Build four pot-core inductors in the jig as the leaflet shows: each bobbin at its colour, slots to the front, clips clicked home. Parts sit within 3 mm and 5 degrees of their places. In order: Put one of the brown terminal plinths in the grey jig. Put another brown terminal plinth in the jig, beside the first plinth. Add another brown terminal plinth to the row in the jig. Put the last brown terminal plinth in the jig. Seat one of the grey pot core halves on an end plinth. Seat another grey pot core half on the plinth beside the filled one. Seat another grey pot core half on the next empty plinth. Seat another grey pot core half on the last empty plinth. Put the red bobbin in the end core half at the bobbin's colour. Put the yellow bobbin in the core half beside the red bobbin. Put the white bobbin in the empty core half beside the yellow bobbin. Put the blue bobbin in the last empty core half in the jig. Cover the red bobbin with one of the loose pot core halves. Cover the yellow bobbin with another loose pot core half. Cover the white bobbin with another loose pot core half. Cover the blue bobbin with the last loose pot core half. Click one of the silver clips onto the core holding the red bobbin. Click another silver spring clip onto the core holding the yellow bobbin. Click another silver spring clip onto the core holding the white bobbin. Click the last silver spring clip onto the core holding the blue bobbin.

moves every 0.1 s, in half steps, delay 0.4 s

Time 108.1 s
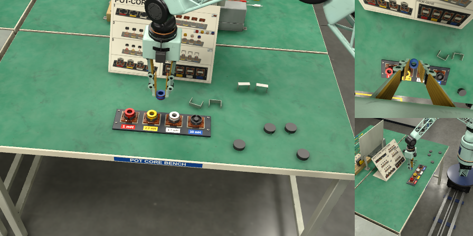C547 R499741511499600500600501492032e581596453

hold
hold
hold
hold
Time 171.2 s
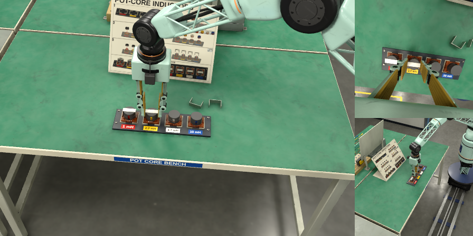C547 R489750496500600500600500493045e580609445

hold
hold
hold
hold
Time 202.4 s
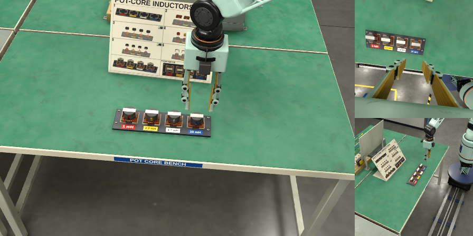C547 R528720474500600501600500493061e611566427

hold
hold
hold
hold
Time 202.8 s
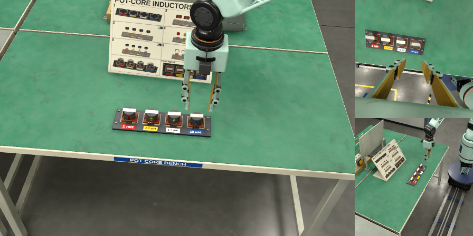C547 R528720474500600501600500493061e611566427

done
